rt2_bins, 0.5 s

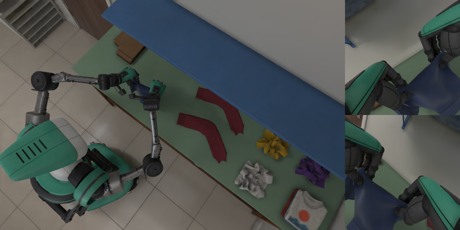R 706 -117 180, 14 23 -96, 91 36 21, 3, tips 16 29 123, 21 47 125, 4 47 125, -13 48 122, -27 49 110. L 684 -9 180, 20 -17 -96, -98 5 -21, 3, tips 17 -29 123, 21 -48 125, 4 -48 126, -13 -48 122, -28 -49 109. Base. Camera 418 -469 1219, 21 17 -96, 61 -79 0

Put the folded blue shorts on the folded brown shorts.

0 98 148 150 130 116 107 255 128 128 128 128 128 128 128 128 128 128 128 128 128 128 128 107 149 150 130 116 105 255 128 128 128 128 128 128 128 128 128 128 128 128 128 128 128 128 128 128
